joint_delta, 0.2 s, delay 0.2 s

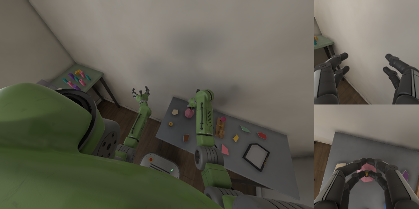R joints -16 0 43 60 31 -101 122, 594 -53 115, 33 9 -94, 26 -97 0, 0, tips 18 -7 146, 18 7 146, -18 11 147, -18 -11 147. L joints 8 -22 29 76 93 35 -16, 560 389 127, 76 60 -22, 62 -78 0, 89, tips 18 52 146, 18 -52 147, -18 -52 147, -18 51 147. Torso joints 753. Base. Camera 94 28 825, 48 21 -85, 40 -92 0

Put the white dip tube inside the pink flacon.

R500498499502498503499529t500484501i500515501m500512500r500488500 L500498501501500500500501t500500500i500499500m500499500r500500500 B500500500
